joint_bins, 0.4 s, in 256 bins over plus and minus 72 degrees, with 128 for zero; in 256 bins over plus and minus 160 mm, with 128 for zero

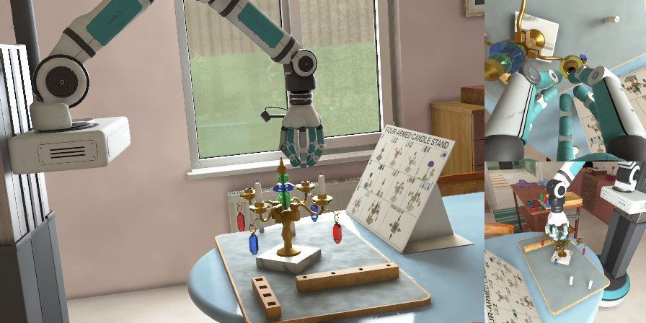R joints -17 41 92 3 48 2, 609 182 261, -4 2 -100, 97 23 -3, 24, tips 0 -20 146, 19 -6 147, 12 16 147, -12 17 146, -19 -6 146. Torso joints 776. Base. Camera 434 -1369 543, 1 99 -17, 100 -3 -9

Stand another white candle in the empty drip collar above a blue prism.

114 140 122 125 120 143 40 128 128 128 128 128 128 128 128 128 128 128 128 128 128 128 128 128 128 128
